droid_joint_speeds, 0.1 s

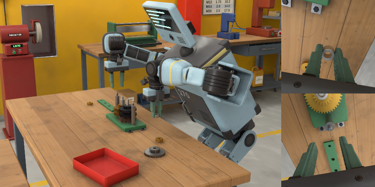R joints 142 30 -85 102 -70 100 -15, 470 -110 162, 0 0 -100, 100 0 0, 40. L joints 143 47 -96 124 -73 90 -14, 409 182 87, 0 0 -100, -100 1 0, 21. Torso joints 329. Base. Camera 1207 1626 643, -43 -86 -27, -89 45 0

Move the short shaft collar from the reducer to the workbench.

[-0.01, -0.54, -0.11, -0.34, -0.03, -0.17, 0.15, 0.64, -0.22, 0.18, -0.22, 0.19, -0.36, -0.20, -0.02, 1.00, 0.004, 0.000, 0.000, 0.00]
